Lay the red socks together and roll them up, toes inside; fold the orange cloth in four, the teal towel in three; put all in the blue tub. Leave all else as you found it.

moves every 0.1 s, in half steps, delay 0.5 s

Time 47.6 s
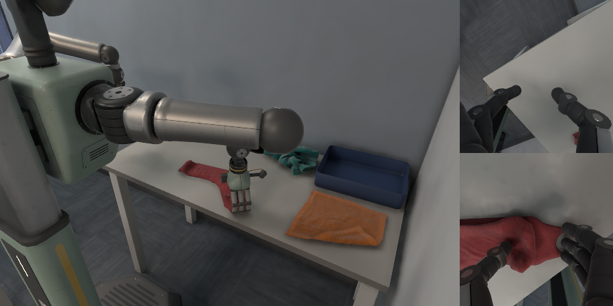C531 R507675459499600507521507403069t500456645i523543647m500542646r477543647e528570391 L379646558500600500589500545042t500531645i523397629m500471647r477397629e310550548

R498500499
Rt500502500i500498500m500498500r500498500
Rt500505500i500495500m500495500r500495500
R497500500
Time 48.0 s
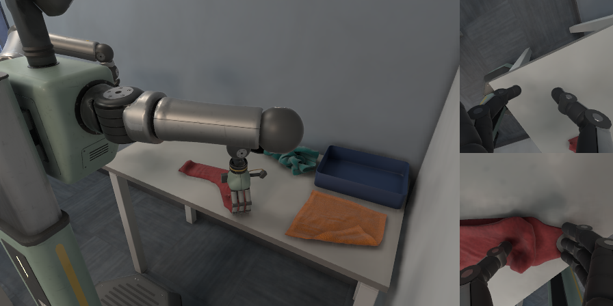C531 R507675459499600507521507403069t500456645i523543647m500542646r477543647e528570391 L375646561500600500587500549042t500531645i523397629m500471647r477397629e308550547

R497500503t500505500i500495500m500495500r500495500
R498500506t500505500i500495500m500495500r500495500
R498500506500500500500t500505500i500495500m500495500r500495500
R499500504t500505500i500495500m500495500r500495500
R499500504t500505500i500495500m500495500r500495500
R496500505t500505500i500495500m500495500r500495500
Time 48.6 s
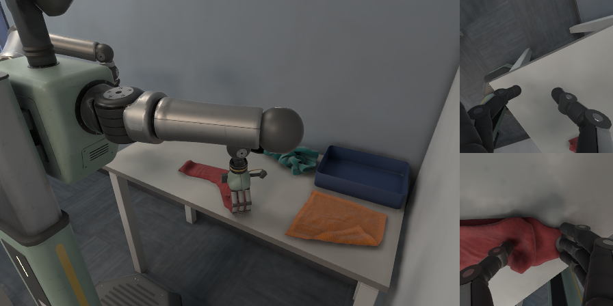C531 R507675459499600507521507403060t500460645i523539647m500538646r477539646e528570391 L375646560500600500587500549042t500531645i523397629m500471647r477397629e308550547

R496500507498500499500t500505500i500495500m500495500r500495500
R496500507t500505500i500495500m500495500r500495500
R498500509t500505500i500495500m500495500r500495500
R498500509t500505500i500495500m500495500r500495500
